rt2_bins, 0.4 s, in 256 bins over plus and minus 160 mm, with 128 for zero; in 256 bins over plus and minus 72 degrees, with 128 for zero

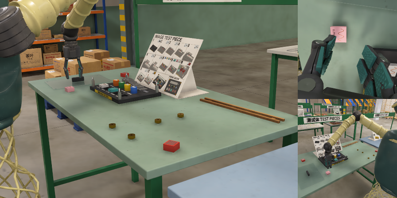R 644 210 91, 0 0 -100, 84 -54 0, 54. Base. Camera -512 -1258 466, 74 62 -27, 64 -77 -3

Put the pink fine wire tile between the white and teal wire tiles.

0 117 147 107 128 128 153 132 128 128 128
